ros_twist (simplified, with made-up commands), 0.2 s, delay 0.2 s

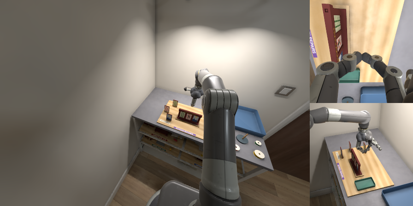R 764 85 170, 5 -1 -100, 99 -11 5, 0, tips 0 -10 176, 30 115 165, 0 10 178, -30 115 165. Camera 20 184 782, 70 24 -67, 32 -95 0

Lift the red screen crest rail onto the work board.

twist: {linear: {x: -0.152, y: 0.020, z: -0.009}, angular: {x: 0.00, y: 0.00, z: 0.00}}
gripper: {position: 0.043}
thumb: {thumb_x: 0.000, thumb_y: -0.034, thumb_z: 0.000}
index: {index_x: 0.000, index_y: 0.010, index_z: -0.010}
middle: {middle_x: 0.000, middle_y: 0.025, middle_z: 0.000}
ring: {ring_x: 0.000, ring_y: 0.015, ring_z: -0.010}
